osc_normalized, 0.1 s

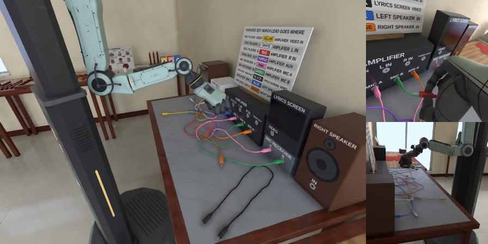R 410 -306 929, 31 2 -95, 4 -100 -1, 0, tips 21 43 127, 26 67 130, 8 54 76, -14 52 67. Base. Camera -220 -746 1310, 59 65 -49, 71 -70 -6

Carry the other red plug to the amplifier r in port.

[0.013, -0.054, 0.020, -0.003, 0.001, -0.176, 0.99, 0.000, 0.000, 0.000, 0.000, 0.000, 0.000, 0.000, 0.000, 0.000, 0.000, 0.000, 0.000, 0.000, 0.000, 0.000]
